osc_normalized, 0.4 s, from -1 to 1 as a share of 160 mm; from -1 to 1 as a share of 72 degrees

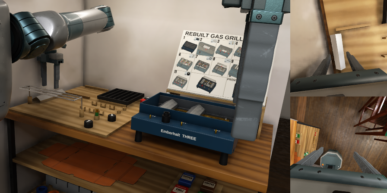R 668 -95 361, 0 0 -100, 0 -100 0, 128. L -210 767 83, 0 0 -100, 99 -13 -1, 66. Base. Camera 644 -469 468, -26 92 -27, 95 29 8

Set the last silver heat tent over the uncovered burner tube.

[0.000, 0.000, 0.000, 0.000, 0.000, 0.000, -1.00, -0.005, -0.004, -0.029, 0.000, 0.000, 0.000, -0.02, 0.000, 0.000, 0.000]
